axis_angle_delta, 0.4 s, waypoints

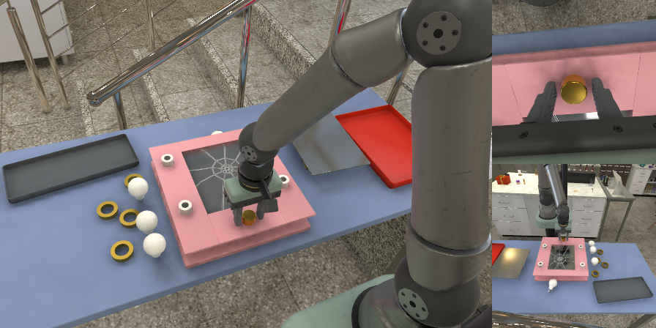R 369 146 942, 0 0 -100, 3 100 0, 44. Base. Camera -72 414 1626, 62 -34 -71, -41 -91 8

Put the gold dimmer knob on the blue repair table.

position: 0.0 0.0 0.2; rotation: 0.14 -0.87 -0.48 0.1; gripper: 0.0
base: 0.0 0.0 0.0
